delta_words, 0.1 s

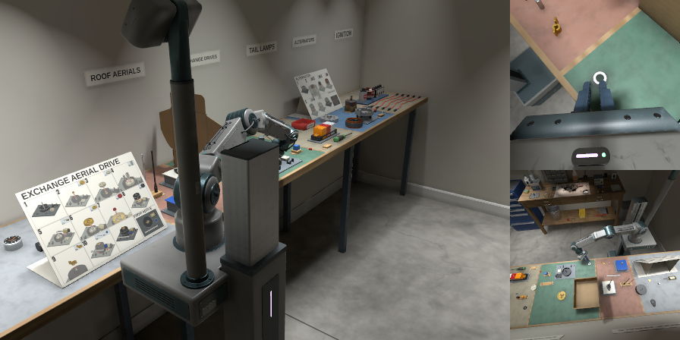R 3 746 1755, -58 80 -15, -26 -1 97, 14. Base. Camera 1637, -1 38 93, 100 2 0

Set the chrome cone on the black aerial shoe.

R left 20 down 8 near 7 tipaway 0 B500500500
